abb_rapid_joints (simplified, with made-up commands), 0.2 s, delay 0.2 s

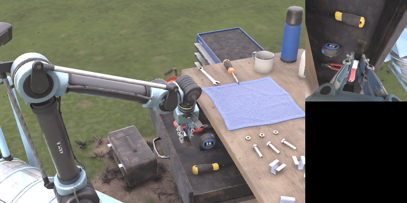R joints -58 -4 117 11 87 102, 464 425 863, -15 15 -98, -70 -71 0, 18. Camera 1057 -652 1849, -47 69 -55, 85 52 -7
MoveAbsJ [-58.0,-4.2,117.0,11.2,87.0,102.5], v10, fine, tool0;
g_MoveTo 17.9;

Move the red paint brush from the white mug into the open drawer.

MoveAbsJ [-58.1,-2.6,120.6,11.2,86.9,102.5], v150, fine, tool0;
g_MoveTo 0.0;
